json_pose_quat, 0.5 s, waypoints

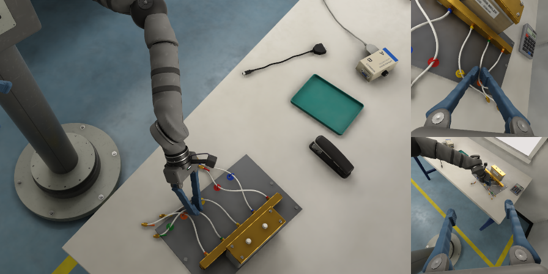R 424 -91 367, 58 54 -61, 80 -53 28, 124. L 809 141 39, 60 -19 -78, 22 -90 38, 3. Camera 1066 -107 1133, -33 34 -88, 69 73 3
{"right": {"position": [0.424, -0.091, 0.367], "rotation": [0.087, -0.760, -0.475, -0.435], "gripper": 0.124}, "left": {"position": [0.809, 0.141, 0.039], "rotation": [0.153, 0.929, 0.166, 0.294], "gripper": 0.003}}

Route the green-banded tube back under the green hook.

{"right": {"position": [0.425, -0.091, 0.367], "rotation": [0.086, -0.760, -0.475, -0.435]}, "left": {"position": [0.823, 0.107, 0.057], "rotation": [0.154, 0.904, 0.245, 0.314], "gripper": 0.000}}
